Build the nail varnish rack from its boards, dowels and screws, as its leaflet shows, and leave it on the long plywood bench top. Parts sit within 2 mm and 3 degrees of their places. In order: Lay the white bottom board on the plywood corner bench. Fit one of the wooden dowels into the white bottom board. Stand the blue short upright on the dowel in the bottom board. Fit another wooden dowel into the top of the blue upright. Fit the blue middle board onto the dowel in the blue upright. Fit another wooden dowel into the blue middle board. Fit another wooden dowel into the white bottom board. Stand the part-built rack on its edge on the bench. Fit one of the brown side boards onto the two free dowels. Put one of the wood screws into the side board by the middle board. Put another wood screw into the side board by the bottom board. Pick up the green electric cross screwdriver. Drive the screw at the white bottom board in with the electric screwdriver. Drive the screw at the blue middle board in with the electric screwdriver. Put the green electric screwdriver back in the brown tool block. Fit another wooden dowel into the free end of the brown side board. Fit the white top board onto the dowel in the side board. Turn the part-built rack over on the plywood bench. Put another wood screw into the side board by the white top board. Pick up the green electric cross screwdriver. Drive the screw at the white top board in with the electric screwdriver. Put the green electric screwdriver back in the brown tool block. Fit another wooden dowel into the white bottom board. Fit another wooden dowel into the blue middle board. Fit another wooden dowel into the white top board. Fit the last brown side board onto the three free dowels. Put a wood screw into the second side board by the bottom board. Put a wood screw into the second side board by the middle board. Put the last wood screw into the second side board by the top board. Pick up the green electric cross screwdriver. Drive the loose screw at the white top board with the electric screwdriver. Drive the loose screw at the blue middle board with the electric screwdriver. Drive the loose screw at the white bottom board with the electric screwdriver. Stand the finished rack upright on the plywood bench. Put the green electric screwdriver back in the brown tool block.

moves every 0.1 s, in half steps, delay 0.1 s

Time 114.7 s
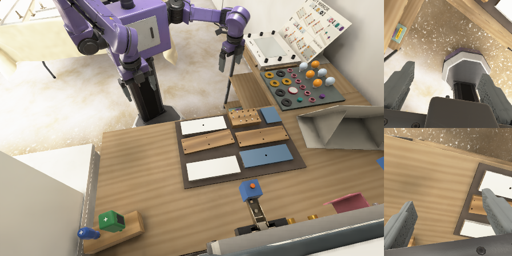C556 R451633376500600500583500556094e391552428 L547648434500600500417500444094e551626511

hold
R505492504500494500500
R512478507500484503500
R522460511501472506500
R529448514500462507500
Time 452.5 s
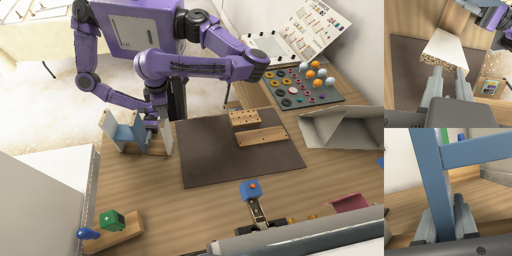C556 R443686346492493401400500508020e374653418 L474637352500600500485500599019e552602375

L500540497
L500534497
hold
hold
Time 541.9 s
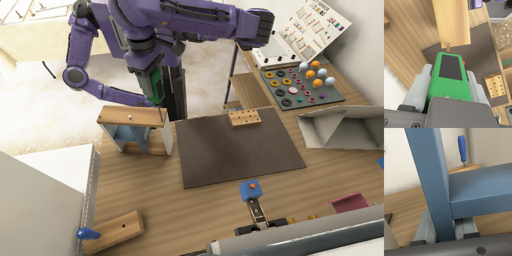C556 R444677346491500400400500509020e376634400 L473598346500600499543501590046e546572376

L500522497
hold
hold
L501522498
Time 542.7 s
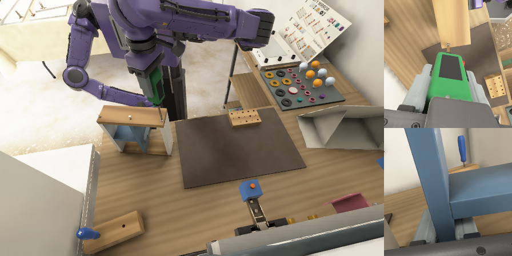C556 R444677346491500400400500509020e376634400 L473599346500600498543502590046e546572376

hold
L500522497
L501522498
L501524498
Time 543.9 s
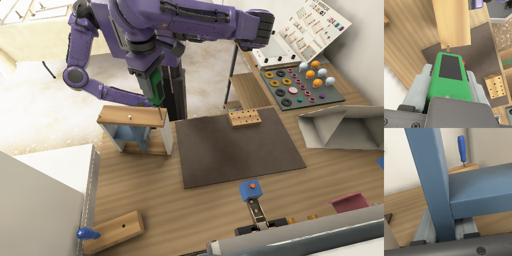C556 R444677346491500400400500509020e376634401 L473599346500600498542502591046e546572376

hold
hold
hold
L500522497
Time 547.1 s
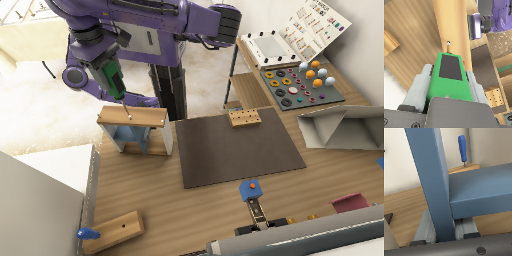C556 R444677346492500400400500508020e376634400 L444594348500600500544500590046e521566368

L500516500
L500518500501498498500
L500518500
hold
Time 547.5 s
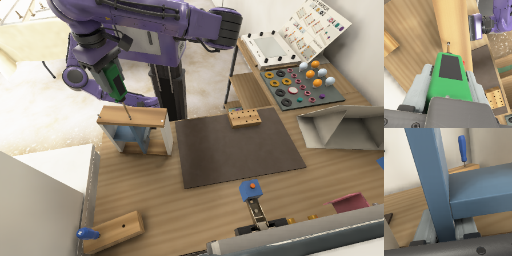C556 R444677346492500400400500508020e376634400 L444596348500600499544501590046e521567367

hold
hold
L501520498
L501522498
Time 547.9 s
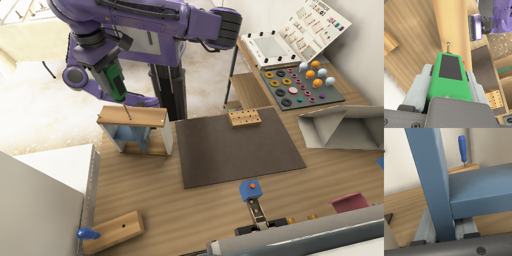C556 R444677346492500400400500508020e376634400 L444596348500600499543501590046e521567367

L501524498
hold
L501524496
hold
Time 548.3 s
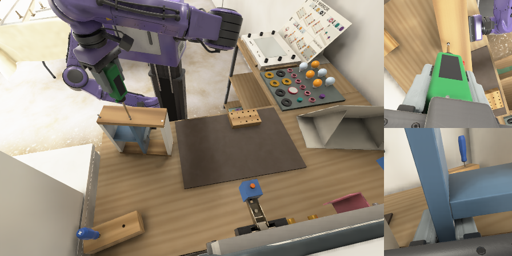C556 R444677346492500400400500508020e376634400 L444596348499600499543501590046e522567367

hold
L500524497
hold
hold
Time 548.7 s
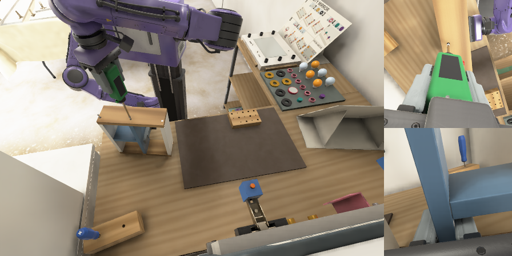C556 R444677346492500400400500508020e376634400 L444596348499600499542501591046e522568367

hold
L502522497
L502522497
hold
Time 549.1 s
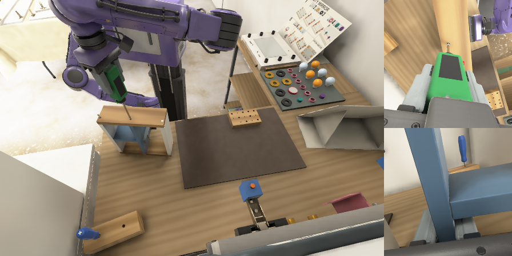C556 R444677346492500400400500508020e376634400 L444597348500600499542501591046e521568367

L500522497
hold
L500522497
hold
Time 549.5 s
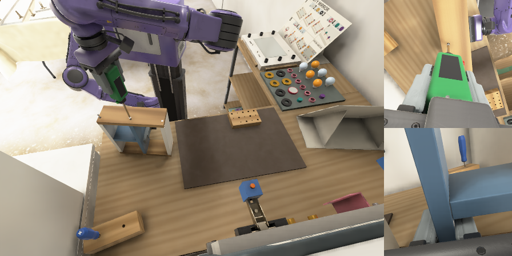C556 R444677346492500400400500508020e376634400 L444597348499600499542501591046e522568367

hold
L502522497
hold
hold
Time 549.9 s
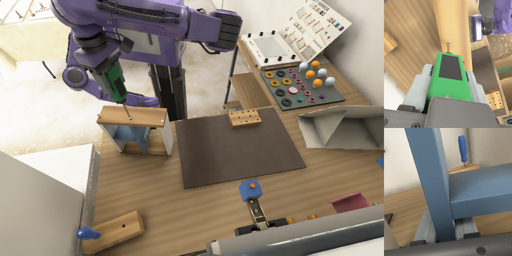C556 R444677346492500400400500508020e376634400 L444598348500600499542501591046e522568367

hold
L501520498
L501520498
L501520498
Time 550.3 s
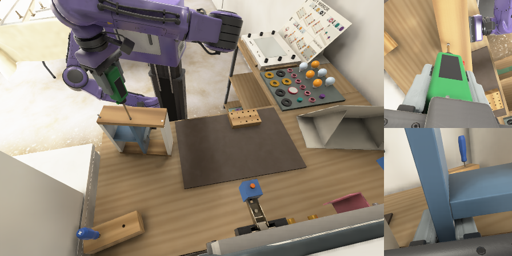C556 R444677346492500400400500508020e376634400 L444598348499600500542501591046e522568367

hold
L501520498
hold
L501522498
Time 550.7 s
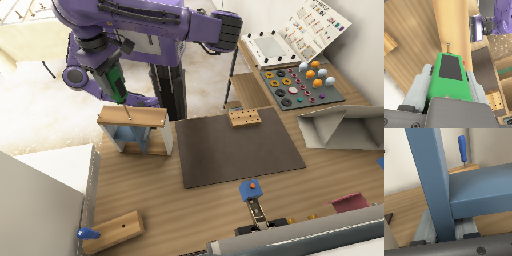C556 R444677346492500400400500508020e376634400 L444598348499600499542501591046e522569367

hold
hold
hold
L501522496
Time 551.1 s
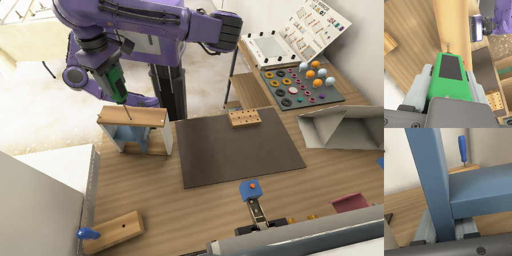C556 R444677346492500400400500508020e376634400 L444598348499600499542501591046e522569366

hold
hold
L501522498
hold
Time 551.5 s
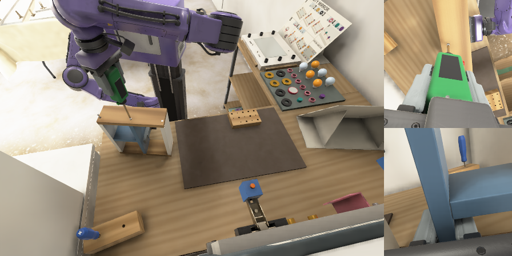C556 R444677346492500400400500508020e376634400 L444599348499600500542501591046e522569366

L501522498
hold
hold
L502522497
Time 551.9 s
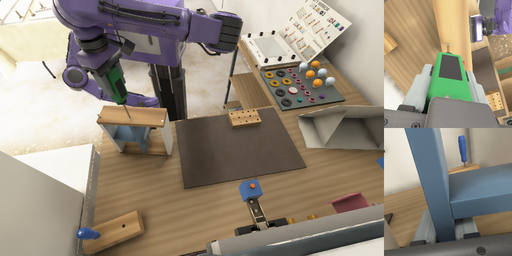C556 R444677346492500400400500508020e376634400 L444599348499600499542501591046e522569366

hold
L501522498
L500522497
L500524497
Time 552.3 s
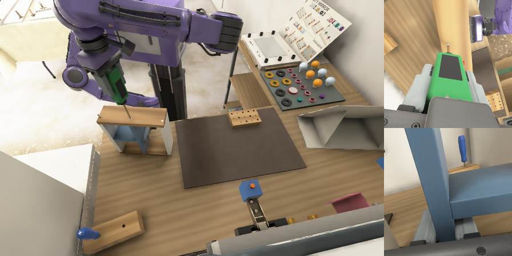C556 R444677346492500400400500508020e376634400 L444599348499600499542501591046e522569366

hold
hold
L502524497501504498500
hold
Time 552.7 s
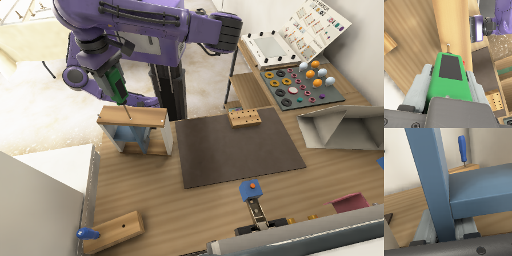C556 R444677346492500400400500508020e376634400 L444599348500600499542501591046e522569366

hold
L500524497
L500524497
hold
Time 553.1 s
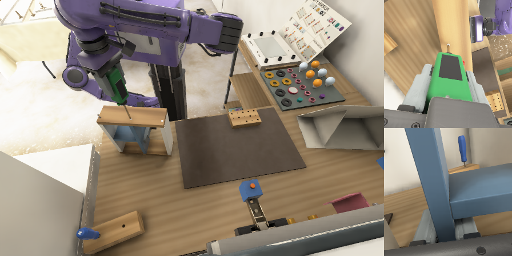C556 R444677346492500400400500508020e376634400 L444600348499600499542501591046e522570366

hold
hold
L501524496
hold
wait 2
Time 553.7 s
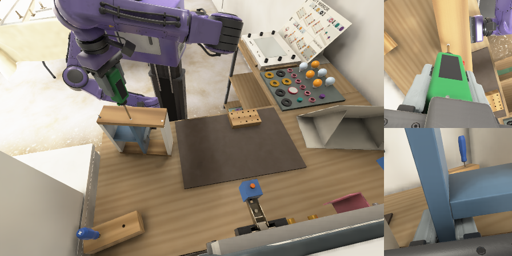C556 R444677346492500400400500508020e376634400 L444600348499600499541501591046e522570366

L500512497
L500498497
L497474498
L493450500
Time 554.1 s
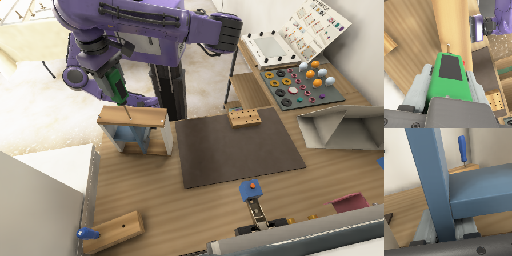C556 R444677346492500400400500508020e376634400 L443599348500600500543500590046e522569366

L469432504
L440430507
L400442510
L374458511
